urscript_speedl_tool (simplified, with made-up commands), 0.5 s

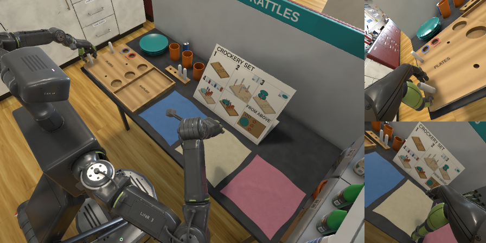R 82 752 446, -1 100 -1, 65 1 76, 96, tips 15 -12 123, 21 106 124, 4 106 125, -13 107 122, -28 104 102. L -537 885 1061, 0 100 0, -69 0 -72, 42, tips 15 -18 124, 24 -75 125, 6 -76 126, -10 -40 66, -22 -39 59. Base. Camera 1753, 0 82 57, 100 0 0

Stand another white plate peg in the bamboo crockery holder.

right: speedl(in_tool([0.000, 0.000, 0.000, 0.00, 0.00, 0.00]), a=5)
right: rq_move(0)
right: set_thumb([0.000, 0.000, 0.000])
right: set_index([0.000, 0.000, 0.000])
right: set_middle([0.000, 0.000, 0.000])
right: set_ring([0.000, 0.000, 0.000])
right: set_little([0.000, 0.000, 0.000])
left: speedl(in_tool([0.014, -0.008, -0.126, 0.00, 0.00, 0.00]), a=5)
left: rq_move(144)
left: set_thumb([0.000, 0.000, 0.000])
left: set_index([0.000, 0.000, 0.000])
left: set_middle([0.000, 0.000, 0.000])
left: set_ring([0.000, 0.000, 0.000])
left: set_little([0.000, 0.000, 0.000])
set_base([0.000, 0.000, 0.000])
